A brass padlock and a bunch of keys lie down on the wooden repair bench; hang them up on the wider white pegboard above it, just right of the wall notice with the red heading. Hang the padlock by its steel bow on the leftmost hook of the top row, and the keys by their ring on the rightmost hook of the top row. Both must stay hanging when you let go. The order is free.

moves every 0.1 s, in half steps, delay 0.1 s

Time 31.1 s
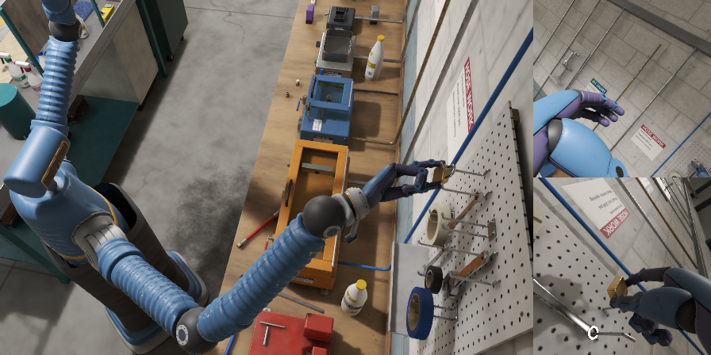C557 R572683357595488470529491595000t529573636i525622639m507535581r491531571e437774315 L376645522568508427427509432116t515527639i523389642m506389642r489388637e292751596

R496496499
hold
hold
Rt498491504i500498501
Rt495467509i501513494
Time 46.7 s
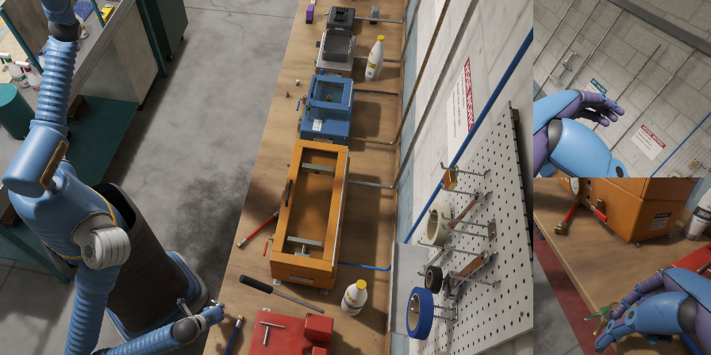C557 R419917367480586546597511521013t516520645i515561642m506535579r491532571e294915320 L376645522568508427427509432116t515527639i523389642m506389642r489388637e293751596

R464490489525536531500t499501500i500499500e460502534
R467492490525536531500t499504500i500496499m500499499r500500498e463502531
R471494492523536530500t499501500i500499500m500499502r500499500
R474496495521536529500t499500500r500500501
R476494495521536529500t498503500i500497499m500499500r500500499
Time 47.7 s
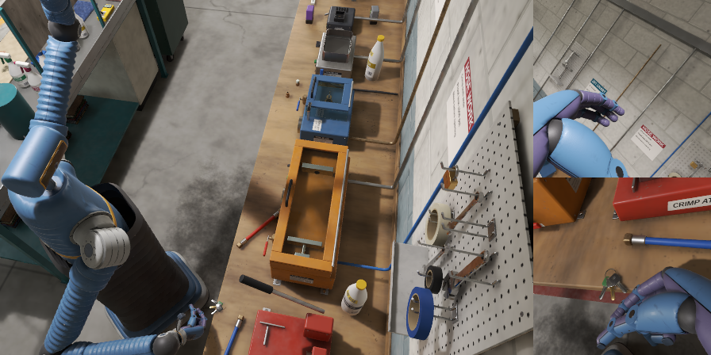C557 R406913366491547588574562474009t516523645i516557642m506535578r491531569e274907328 L375645522568508427427509432116t515527639i523389642m506389642r489388637e293751596

R490506503521538531500i500496499m500499498r500501497e459434466
R492508504519538530500m500500497r500500496e465444472
R495510502519538530500t498499499i499503501m500500503r500500502e472452479
R498512506519538530500t499498499m500500503e477456481
R502514505519538530500r500500503e483464483
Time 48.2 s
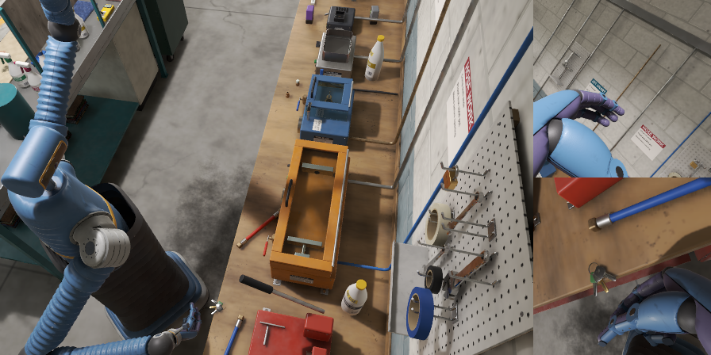C557 R405914367512531594542585467005t516526644i515557642m506536578r491532569e265892321 L375645522568508427427509432116t515527639i523389642m506389642r489388637e293751596

R504516506519540530500m500499502e487480495
R506522507517540530500e489490502
R510526508517540530500e494494500
R514532507515540529500m500499502e500494496
R518536504512540526500e504512508
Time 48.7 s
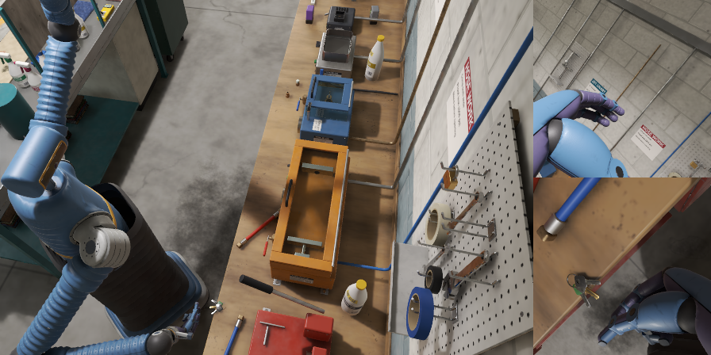C557 R408919369536523591509596472006t517526644i515559642m506536580r491532570e263889320 L375645522568508427427509432116t515527639i523389642m506389642r489388637e293751596

R518532502509534522500
R518526502506526517500
R513512500
R504504500501504503500
hold
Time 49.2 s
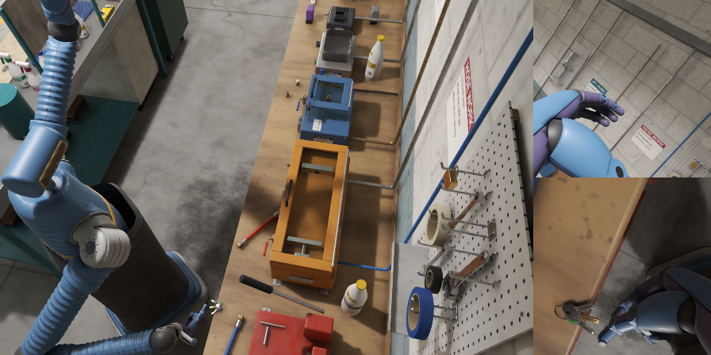C557 R413927369555524580487597481005t517526644i515559642m506535580r491532570e265893322 L375645522568508427427509432116t515527639i523389642m506389642r489388637e293751596

Rm500500502
hold
R504498501t499498498
R514498503
R522498504498498499500
R524498505
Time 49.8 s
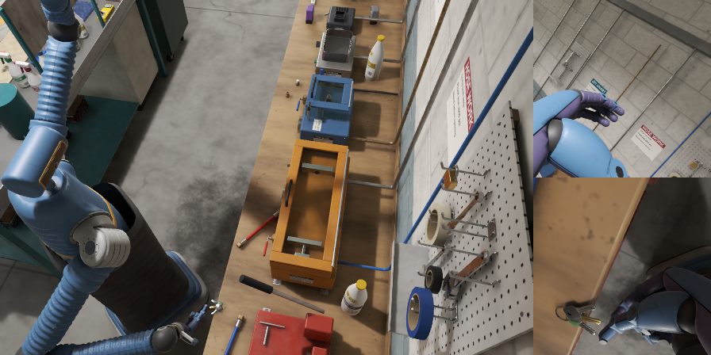C557 R415927370555524580487597481002t517530644i515559642m506535581r491532570e268895321 L375645522568508427427509432116t515527639i523389642m506389642r489388637e293751596

R524500505499498502500
R522500504499498502500
R518498502
hold
hold
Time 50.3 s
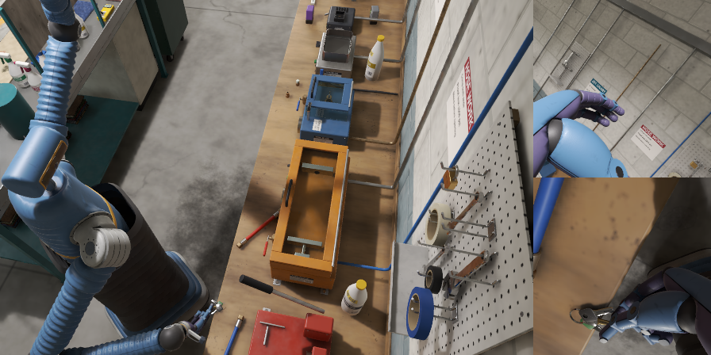C557 R420927370553525581486597479002t517530644i515559642m506535581r491532570e274898318 L376645522568508427427509432116t515527639i523389642m506389642r489388637e293751596

hold
Rt498503498i500497500
Rt498505498i500495500
Rt499505498i500495500
Rt499502498i500495500m500499500
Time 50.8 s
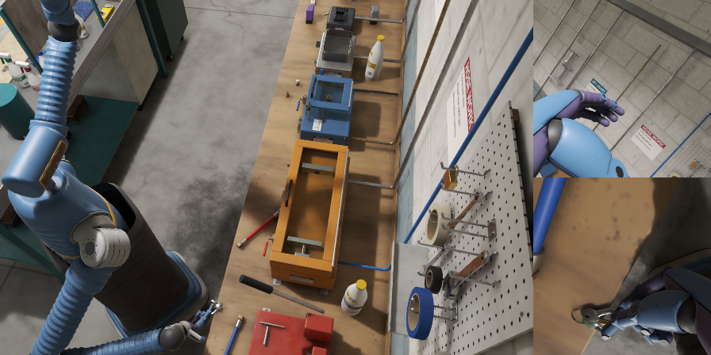C557 R420927371553525581486597479000t517536643i515557642m506535582r491532570e274898318 L375645522568508427427509432116t515527639i523389642m506389642r489388637e293751596

R500498500i500497500
Rt499510498i501488495m500499498r500500499
Rt500523495i503478488m500500497r500500496
Rt502533492i505470483m500500496
Rt502533492m500500496r500500496
